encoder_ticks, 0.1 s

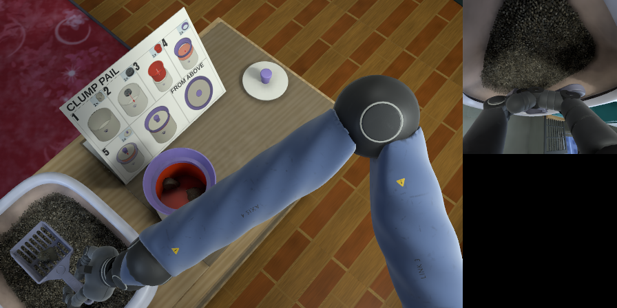R joints 124 18 -122 115 -33 -10 52, 777 149 148, 46 45 -77, -70 71 0, 0, tips 0 -3 165, 15 -27 117, -15 32 178. Torso joints 531. Base. Camera 444 -28 1173, 30 -26 -92, -65 -76 0
3464,2253,660,3356,1670,1935,2634,0,0,-3,165,15,-27,117,-15,32,178,531,0,0,2048

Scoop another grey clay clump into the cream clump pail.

3464,2253,660,3356,1670,1933,2634,0,0,3,162,15,-27,117,-15,14,173,531,0,0,2048
